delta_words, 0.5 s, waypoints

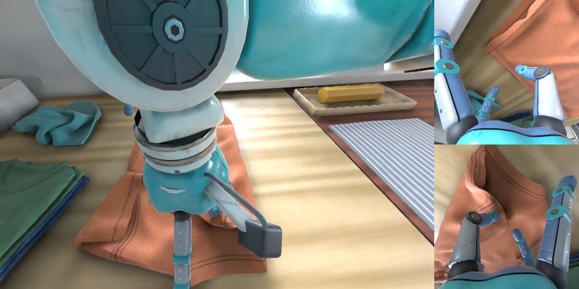R -31 223 92, 0 100 -1, -100 0 4, 35, tips 0 -24 123, 93 0 111, 0 24 123, -92 0 112. L -190 185 361, -1 100 0, 99 1 13, 43, tips 0 28 123, 96 0 109, 0 -28 123, -96 0 109. Base. Head -8 45. Camera 254, 0 71 71, 100 0 0

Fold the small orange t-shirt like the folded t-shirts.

R left 1 up 9 away 1 cw 1 open 3t500498500i503500497m500502500r497500497 L open 1t500499500i500500500m500500500r500500500 B500500500 E499500
